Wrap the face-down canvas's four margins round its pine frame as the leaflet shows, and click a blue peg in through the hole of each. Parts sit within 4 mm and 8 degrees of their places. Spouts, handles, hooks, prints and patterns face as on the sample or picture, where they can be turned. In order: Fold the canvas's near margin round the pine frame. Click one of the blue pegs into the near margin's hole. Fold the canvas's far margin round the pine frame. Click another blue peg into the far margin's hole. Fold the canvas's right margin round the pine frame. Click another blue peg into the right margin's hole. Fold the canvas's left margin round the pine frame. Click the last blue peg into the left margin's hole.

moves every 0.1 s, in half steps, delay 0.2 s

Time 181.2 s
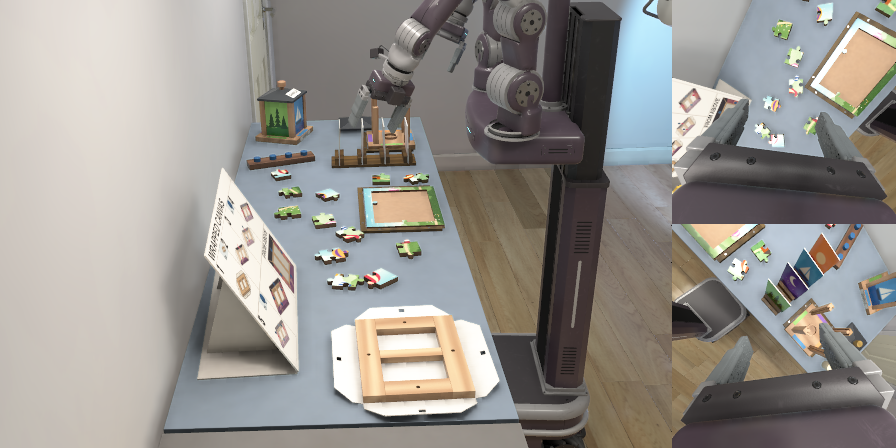C525 R574649839457589483420471552094e609549801 L519645686462590519588529538094e591549692

hold
B502502503
B506508511
R498498498 L498500498 B513516521
B519524532
B525531542
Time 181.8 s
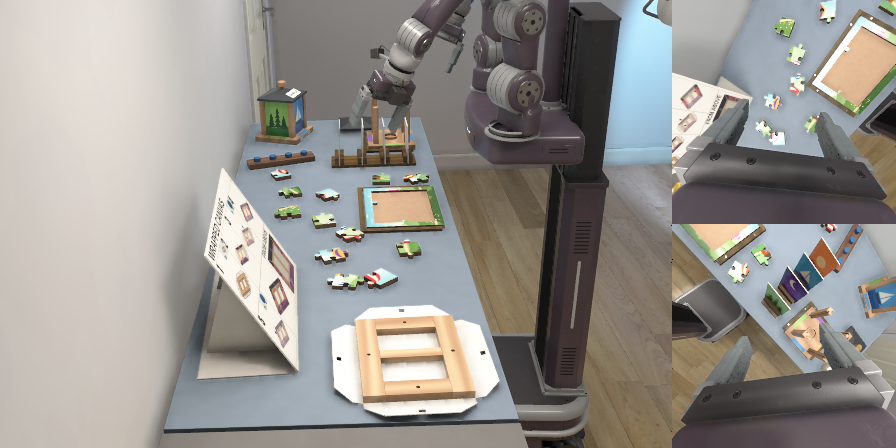C525 R570649837457589482419471550094e607549800 L519644683461590518587530540094e591549690

B529537550
B533543557
B536549564
B538551568
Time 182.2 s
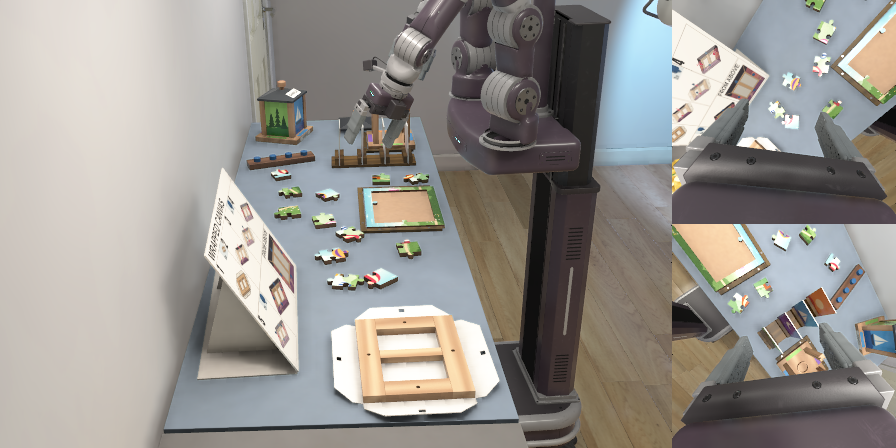C525 R545649815460589477413471539094e589549785 L515644655459590513581529551094e586549675

B539553570
B540554571
B540553571
B539552569
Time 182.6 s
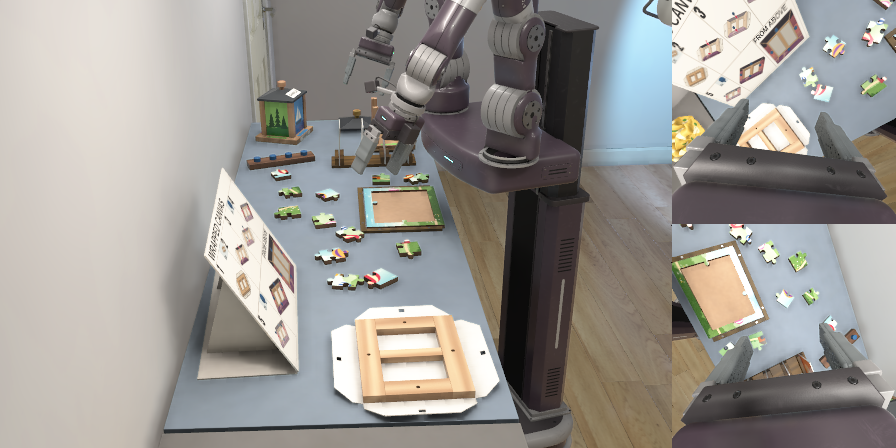C525 R513649775466589469406471520094e563549756 L517645612458590504568529567094e583549647

B536549564
B533544558
B530539552
B525532544
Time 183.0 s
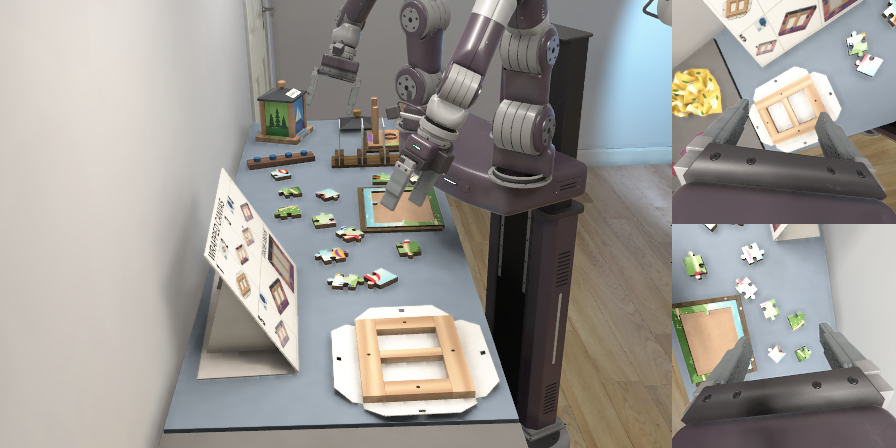C525 R491649731473589463404471500094e543549722 L527645572458590495553529579094e585549620

B519525534
B514518524
B508509513
hold
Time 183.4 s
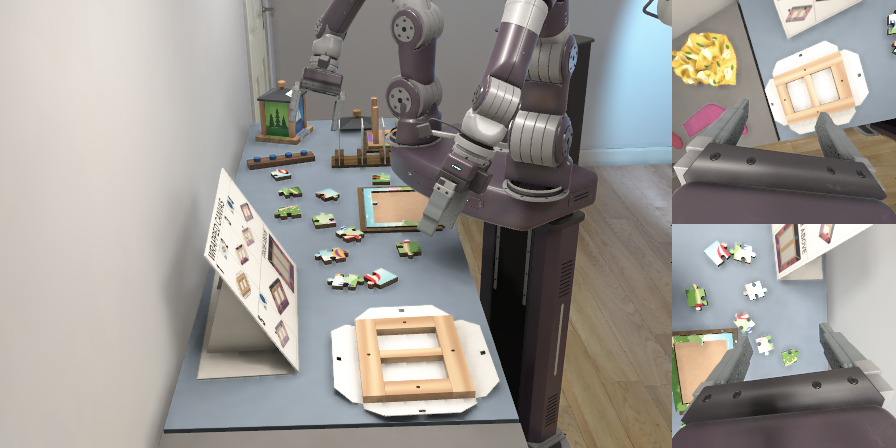C525 R482649702478589460405471488094e534549697 L538645549458590490543529586094e590549602

hold
hold
hold
hold
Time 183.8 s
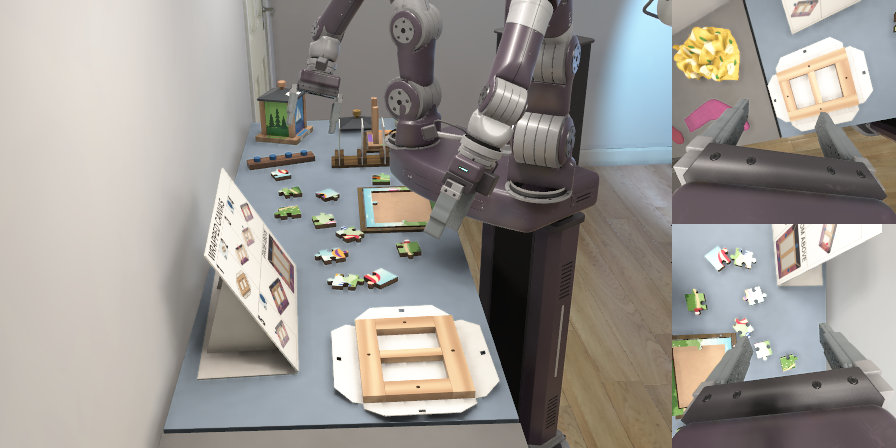C525 R482649700478589459405471487094e533549693 L540644548459590489542529586094e591549599

R495504476500504500500 L507520497502510500500
R488512454498508498494 L513540499502520500500
R483520429497512495500 L516556500504528501500
R483524412497516495485 L518564500504532501500
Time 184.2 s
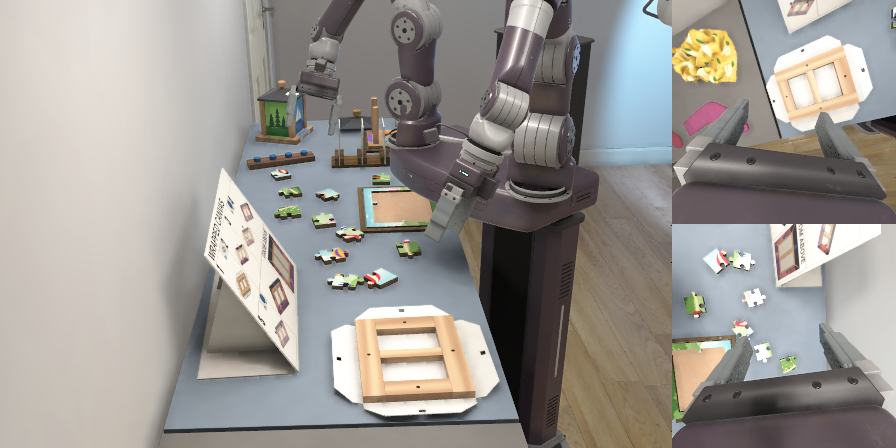C525 R481650696478589460405471489094e533549693 L541647548458590492546529584094e590549598

R484526404497516497500 L521568498503534503500
R489530401495514497476 L523570499503536503500
R495532401493514496500 L522570501504536501500
R501532402493512496491 L522568503504536501500
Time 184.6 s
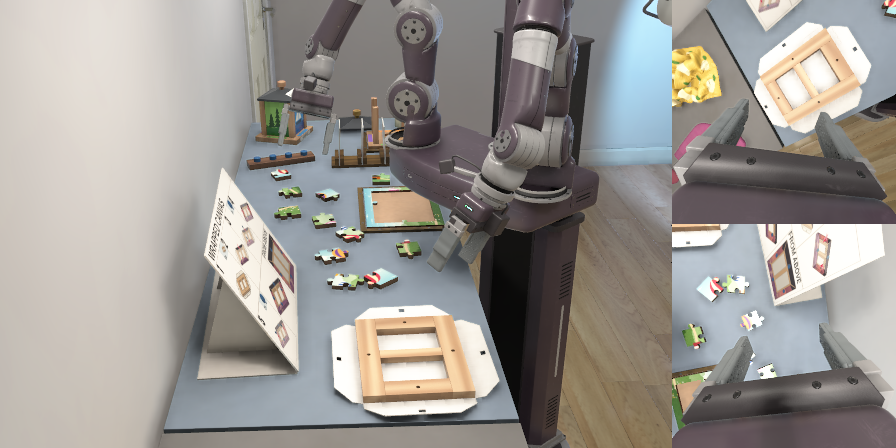C525 R477656677477589460403474500086e531550690 L544661547456590505565527571094e586554584

R507532403495510497500 L522570501503536503500
R513534403494508499491 L524570501503536503500
R519534404492506498500 L524568501504536501500
R523536407493504496492 L522568501502536500500
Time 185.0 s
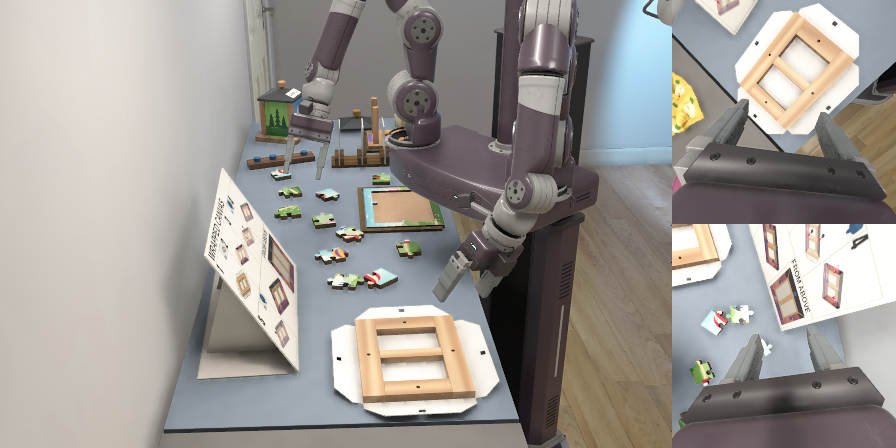C525 R477664655476588459403478509053e526552685 L549677547458588521581527551094e584564568

R528536410493502496500e479528456 L520568502502534500500
R532536411491502496491 L522566503504534501500
R536536412491500496500 L520566500504534501500
R542536413491498496491e499538451 L518566502502534502500e494536472
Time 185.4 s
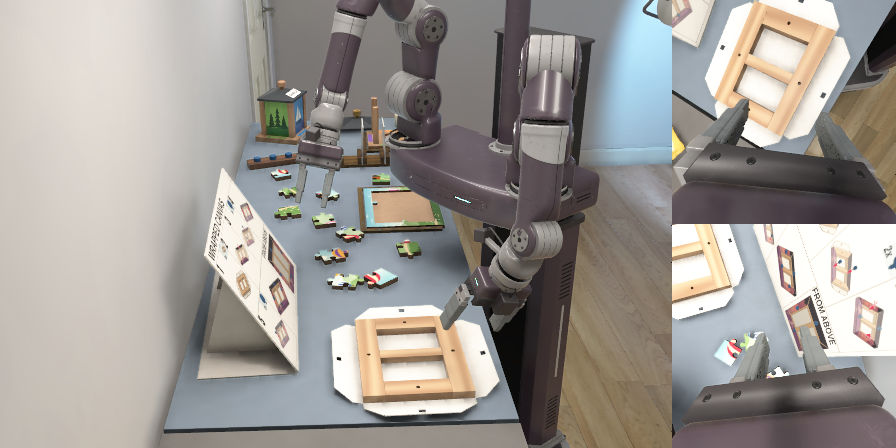C525 R483672635478587456403482513036e522559676 L554693547464587534592527528094e582577554

R547536416493496496500 L514554503502528502500
R552538415491494496491 L509542504502522500500
R553536418491492494500 L506524501500512500500
R557536418491492494491 L503512503500506500500
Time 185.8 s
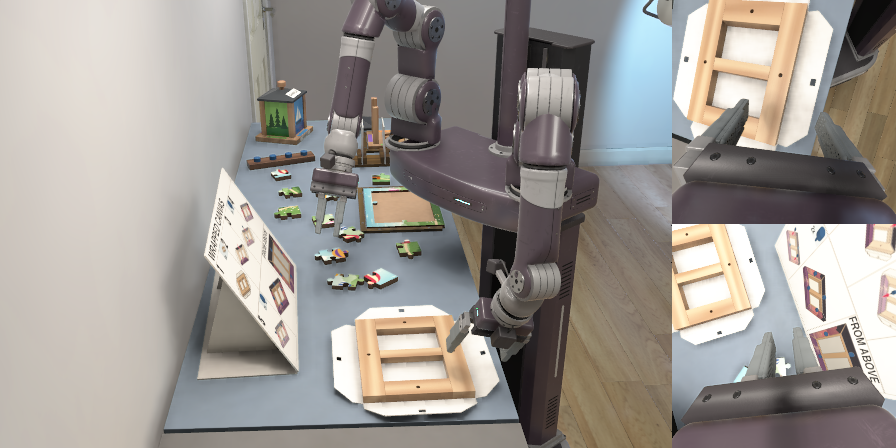C525 R492681615481585451402485512018e521567665 L557706547472586544596528507094e580591545

R557534420491490494500
R559534419491488494493 L500500502
R559534419491486494500
R559534419491484494500
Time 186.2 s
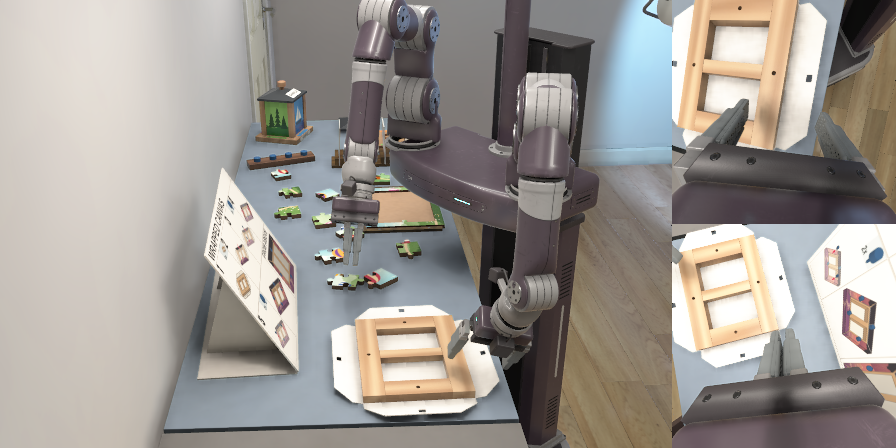C525 R504689597488583446401490507000e523576654 L558709547474585545596528503094e579595543

R557534416491482494500
R554532416492482492500
R548534414492480492500
R541534417492480492500
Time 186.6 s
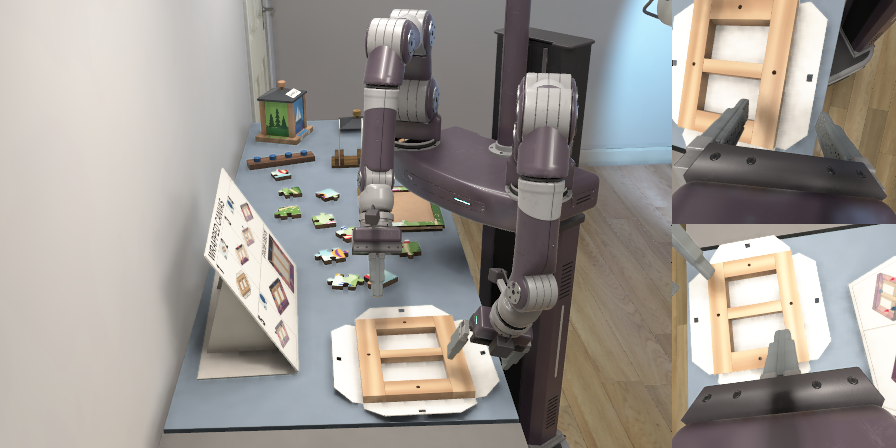C525 R517697578498581441400495495000e526586641 L557709547474585545596528503094e579595543

R528532437492482492500
R517526459493486494500
R507516479
R502506492498496500500
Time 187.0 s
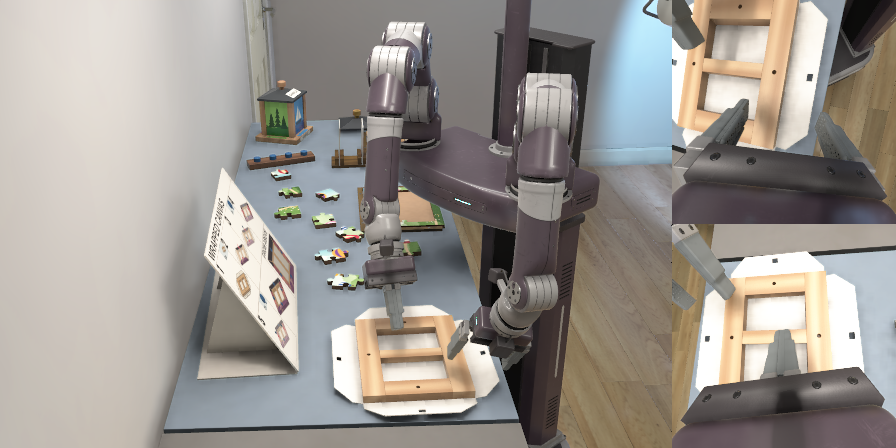C525 R524705562511578438402500482000e526596629 L557709547474585545596528503094e579595543

hold
hold
hold
hold
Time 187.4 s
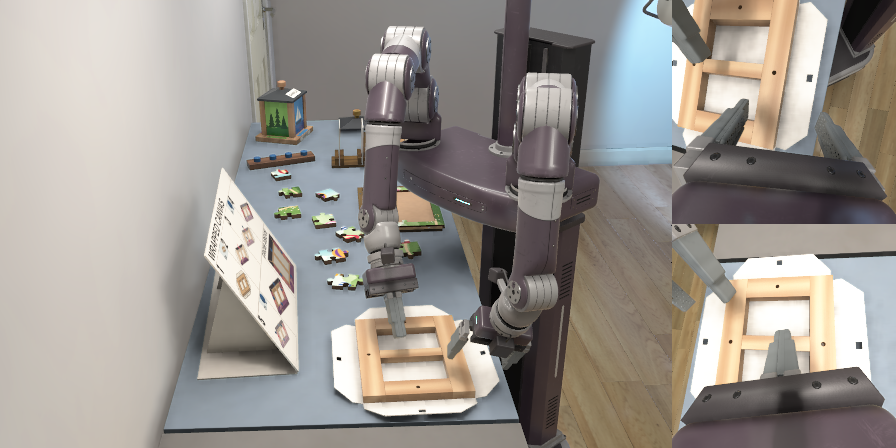C525 R525706560513577437402500479000e525600626 L557709547474585545596528503094e579595543

hold
R501496504 L501496504
L501496506
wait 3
R503514497
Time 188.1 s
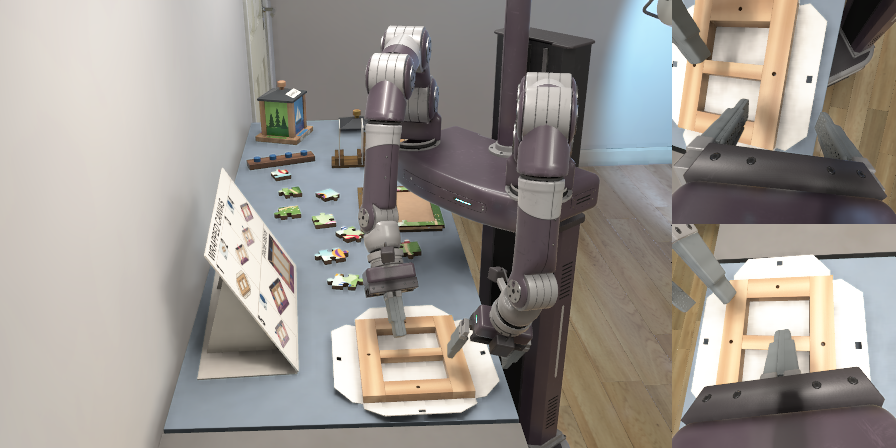C525 R525706560513577437402500479000e525599626 L558708547474585545596528503094e579594544

R504528493
R502530492
R501526496
R502524500
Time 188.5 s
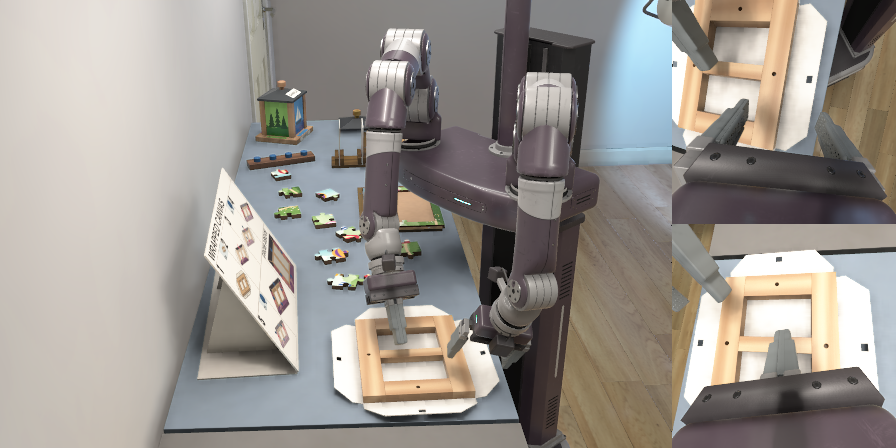C525 R525710559513577438402500479000e525603625 L558708547474585545596528503094e579594544

R502520502
R501518504
hold
hold
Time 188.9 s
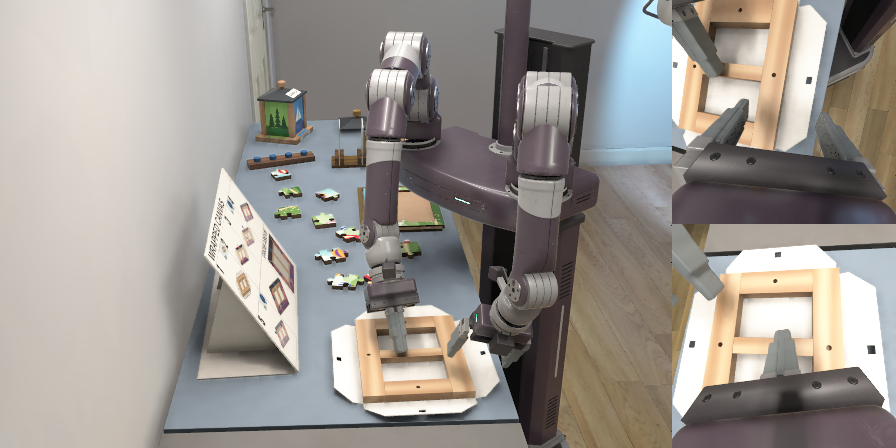C525 R525713558513576436402499479000e525607624 L558708548474586545596528503094e579594543

L498512498
L497526497
L493528496
L488520497
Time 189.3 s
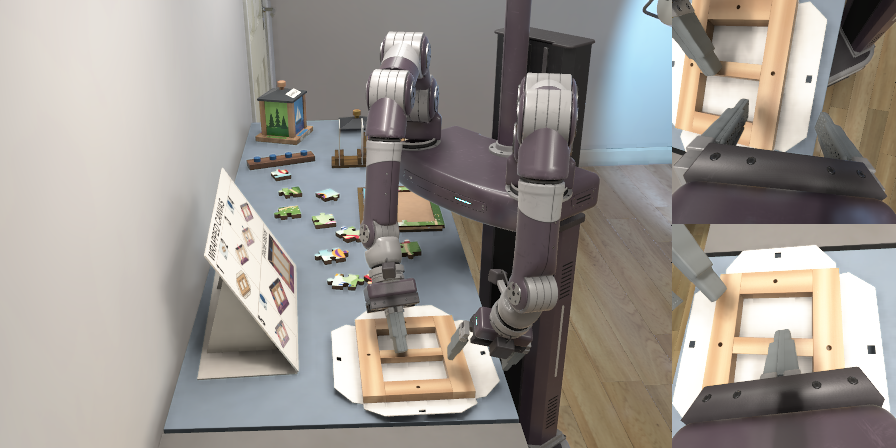C525 R525713558513576436402499479000e525607624 L558710547474585545596528503094e579596543

L484508498
L482496500
L484488500
L482482500
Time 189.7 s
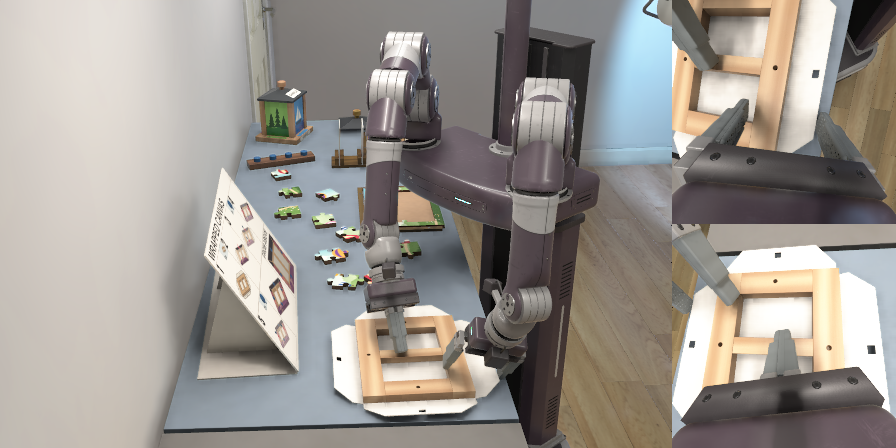C525 R525713558513576436402499479000e525607624 L555714547475586545596527503094e577600542

L476478499
L468476497
L462480496
L460484495
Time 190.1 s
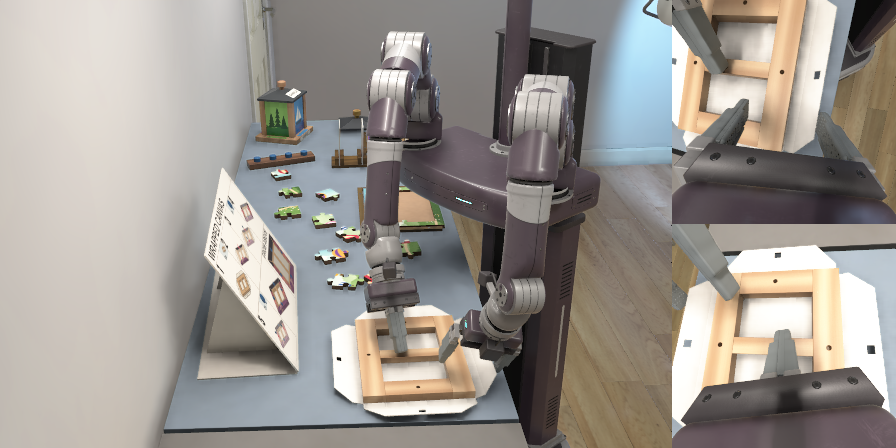C525 R525713558513576436402499479000e525607624 L553709547476586545597526503094e575597543

L462486494
L464488494
L464496494
L465504492
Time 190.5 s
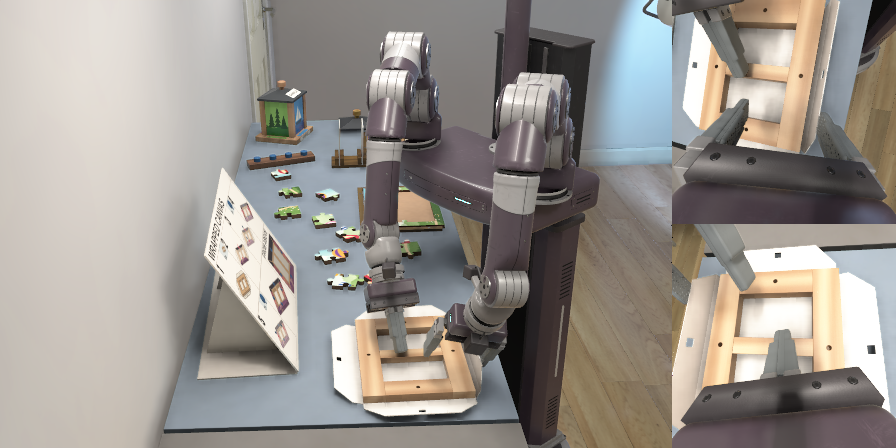C525 R525713558513576436402499479000e525607624 L546706546475586545596526503094e572594545

L467512493
L469518491
L477520493
L487518495
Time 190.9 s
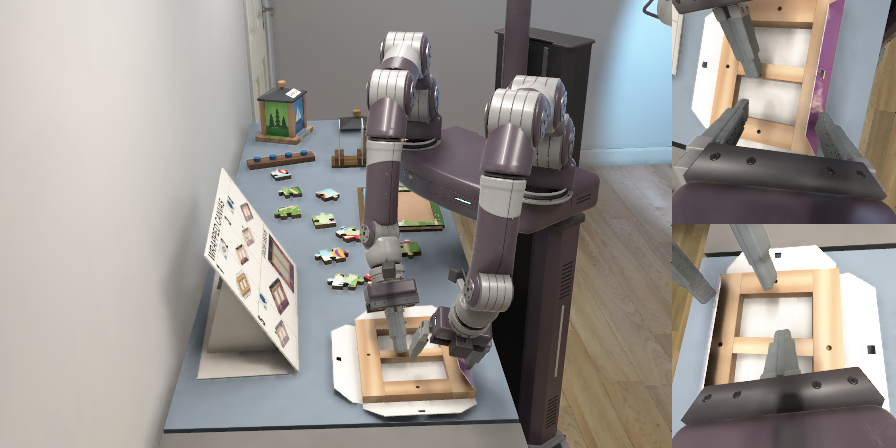C525 R525713558513576436402499480000e525607624 L540708545475585546596526503094e568596546

L493512496
hold
hold
R501496504 L496506499
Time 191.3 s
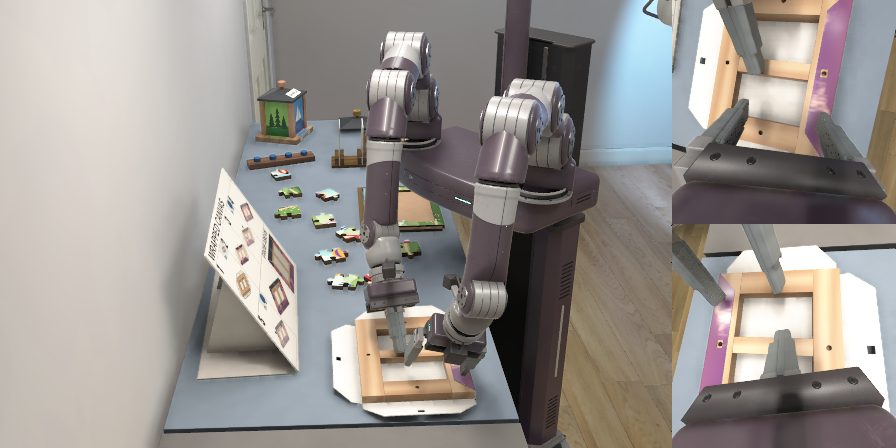C525 R525713558513576436402499480000e525607624 L538710545476586546597526503094e566599545

R500476510504502499510 L498506502
R484458533500508500506
R467458564500514500500
R457466585500518500500
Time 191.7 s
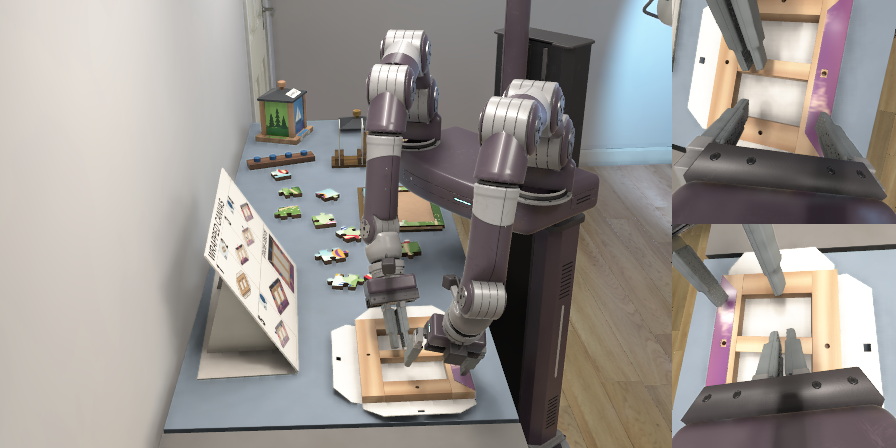C525 R524710560512577437402500481010e525605625 L538710545476586546597525503094e566599545

R452476596500520500508
R454484598502520500500e477468548
R453488600502520500500e474472545 Le501504496
R455490603500520500500
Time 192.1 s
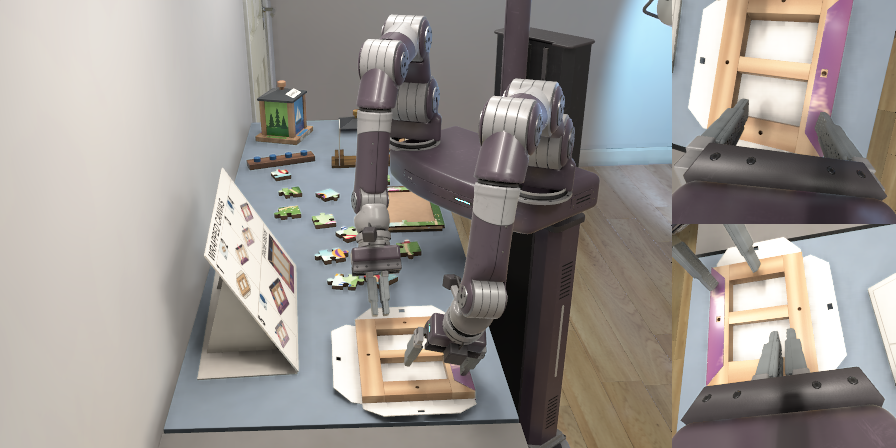C525 R515703578503576435400500494010e522595636 L538710545476586545597526503094e566599545

R455492603500522500504
R455492603500522500500
R457494603502522500500
R459494603502524500500
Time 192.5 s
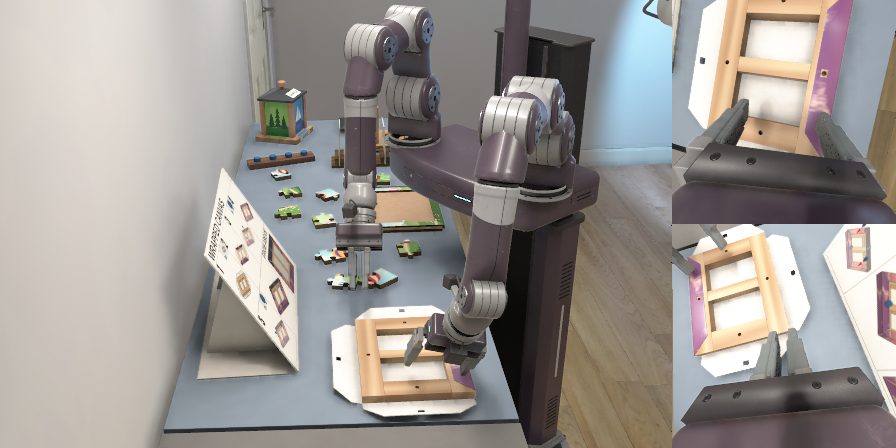C525 R505701600493576436400500510014e516590646 L538710545476586545597526503094e566599545

R459494603500524500504
R459496603500522500500
R459498603502524500500
R459496603502524502500
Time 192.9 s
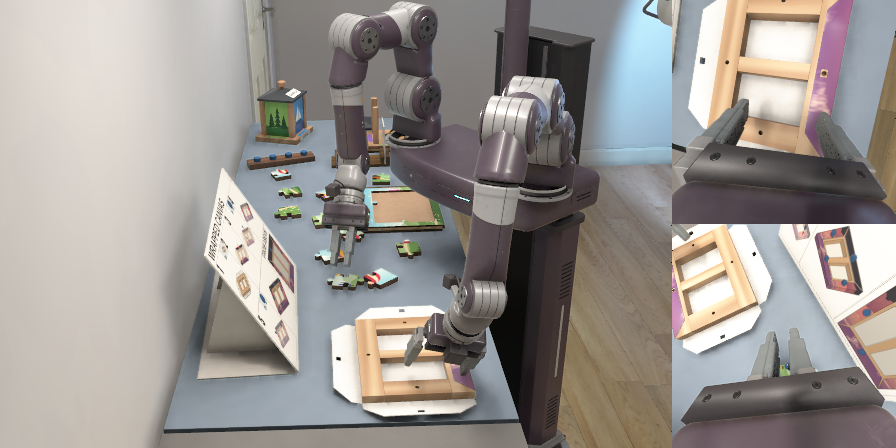C525 R496700623483576437404500526018e509587660 L538710545476586545597526503094e566599545

R461498604502524500504
R461498604500526500500
R460498606500526500500
R460498606502526500500
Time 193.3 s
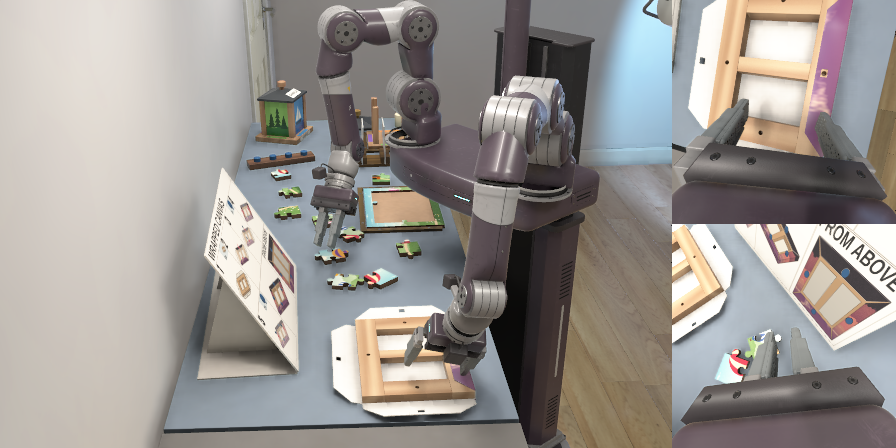C525 R487699645472576441410500543022e502586677 L538710545476586545597526503094e566599545

R461498604502526500504
R460498606502526500500
R462500606502526500500
R462500608502528500500
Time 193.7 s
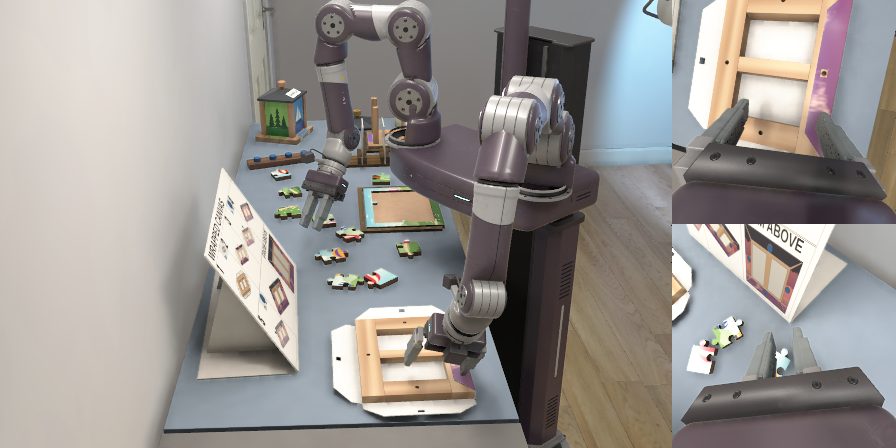C525 R479699668462576447419500559026e501586697 L538710545476586545597526503094e566599545

R462500608502528500503
R464500609502528500500
R464500609502528500500
R464500609502528500500
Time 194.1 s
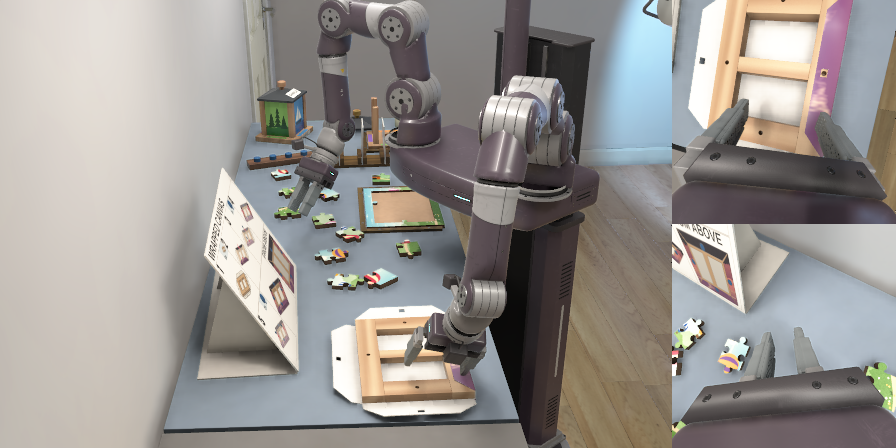C525 R470699691452576456433500574029e503586712 L538710545476586545597526503094e566599545

R463500611502528500504
R465500611500530500500
R465500611500530500500
R467500612502530498500
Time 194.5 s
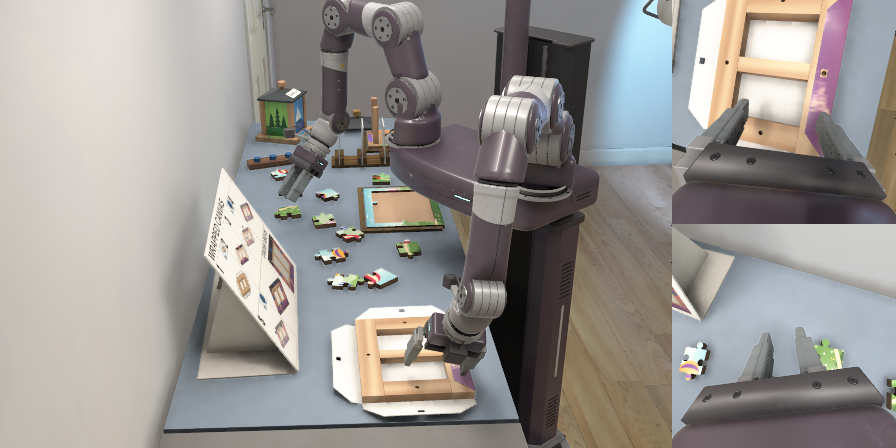C525 R463699715444576467449500586033e505587723 L538710545476586545597526503094e566599545

R467500612502530498504
R467500612502530500500
R467500612502530500500
R469500612502532500500
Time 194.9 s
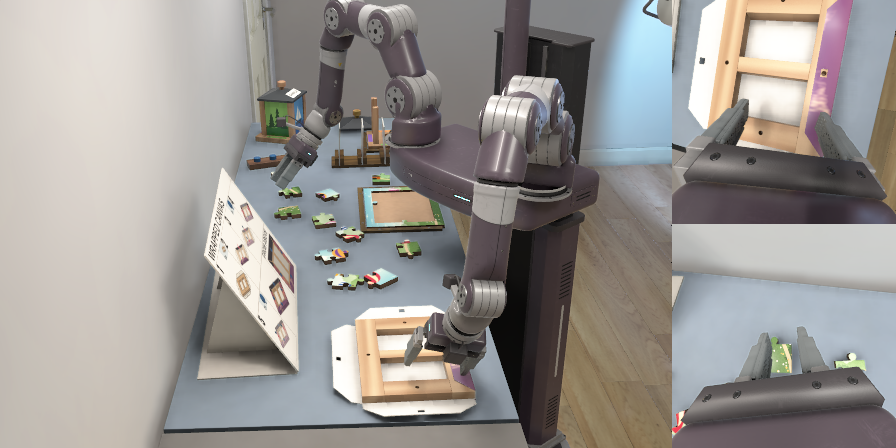C525 R455699739438576479469500595037e506590732 L538710545476586545597526503094e566599545

R469498610502532500503
R471500612502532500500
R471500612502532500500
R473500613502534500500
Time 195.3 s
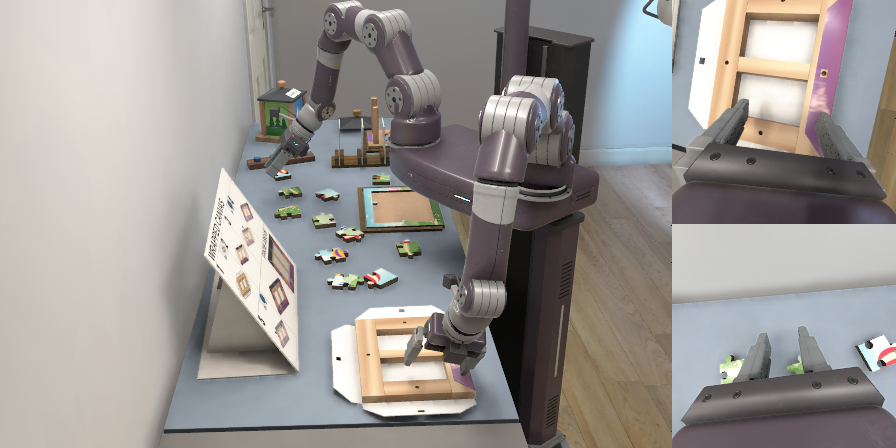C525 R449699762435576494491500600040e506594739 L538710545476586545597526503094e566599545

R473500613502534500500
R473500613502534500500
R473502611502534500500
R475502611502534500500
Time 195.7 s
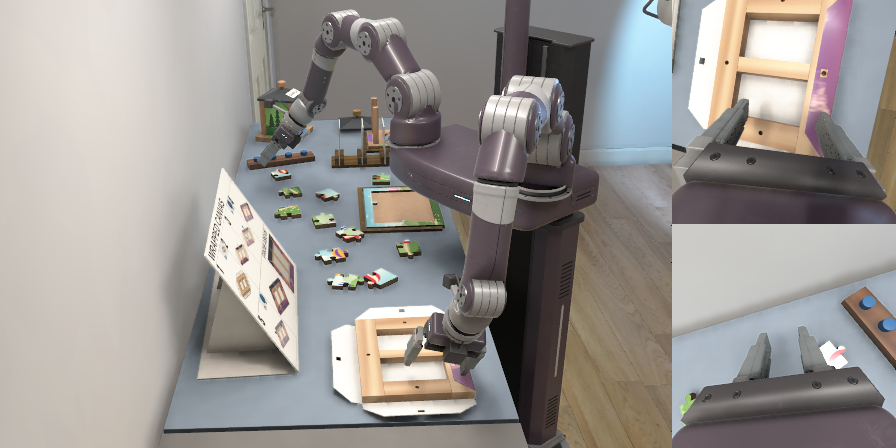C525 R442700787435576509515501599040e504601745 L538710545476586545597526502094e566599545

R475502611502534498500
R477504605502532498500
R479506594502530500500
R485510575504526501500
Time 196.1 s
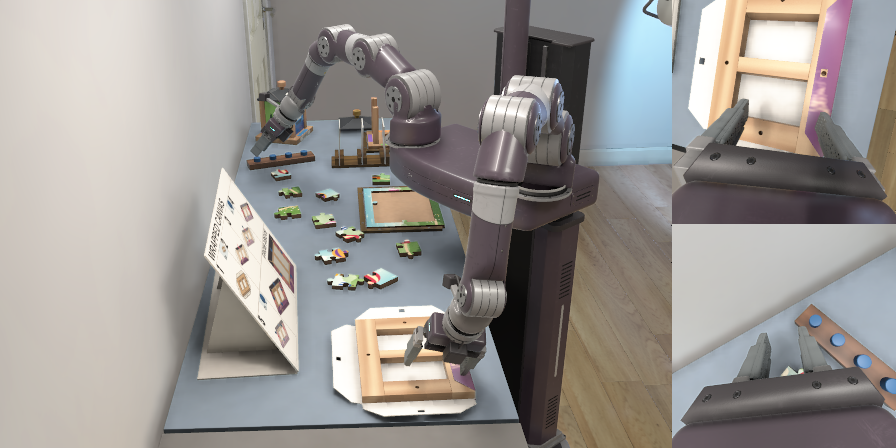C525 R437701810440576524538501593040e501611751 L538710545476586545597526502094e566599545

R490512553504518501500
R493508529502510500500
R497502514502506500500
hold
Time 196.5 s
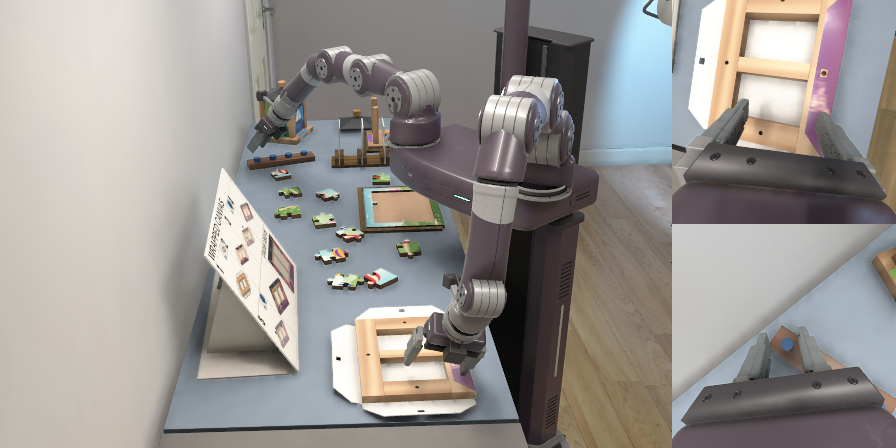C525 R434704824444576533551500586040e499625754 L538710545476586545597526502094e566599545

hold
hold
hold
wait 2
R501498494
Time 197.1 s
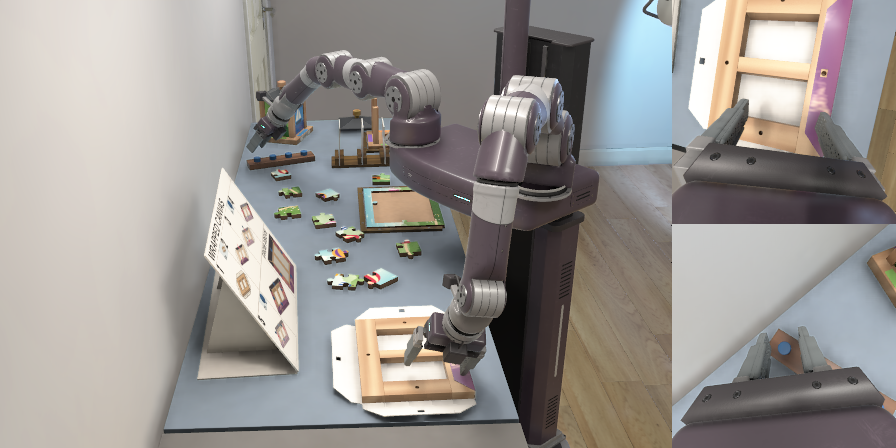C525 R434704825445576535553500585040e499628754 L538710545476586545597526502094e566599545

hold
hold
hold
R499510496
R497522493
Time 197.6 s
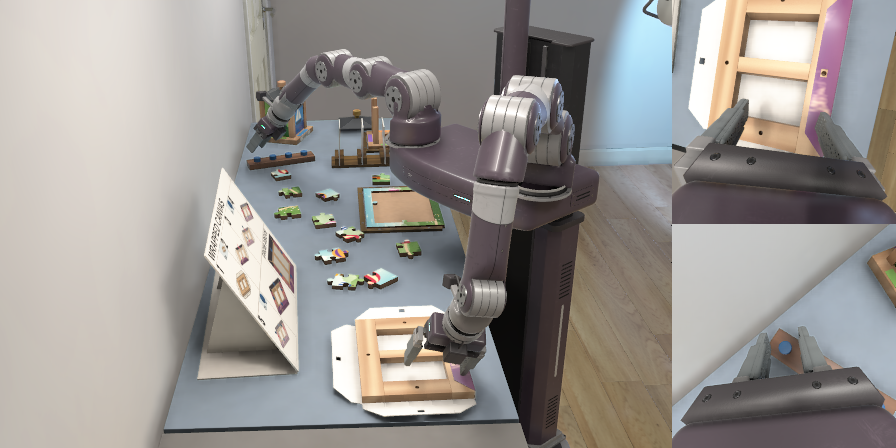C525 R434704825444576535553500585040e499627754 L538710545476586545597526502094e566599545

R497526493
R499524494
R501518496
R501516496
